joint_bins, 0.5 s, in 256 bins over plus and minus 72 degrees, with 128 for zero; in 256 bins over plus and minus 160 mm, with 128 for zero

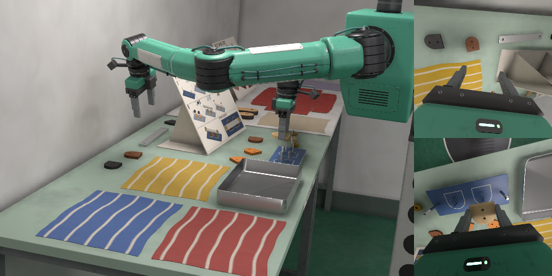R joints 71 15 -92 126 -109 96 -75, 332 20 109, 0 0 -100, -9 100 0, 55. L joints 80 33 -78 66 -85 82 -154, 743 211 172, 0 -31 -95, -8 -95 31, 77. Torso joints 660. Base. Camera -162 1934 614, 36 -90 -26, -92 -38 6

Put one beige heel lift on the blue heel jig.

124 128 123 130 121 126 129 92 128 128 128 128 128 128 128 178 128 128 128 128
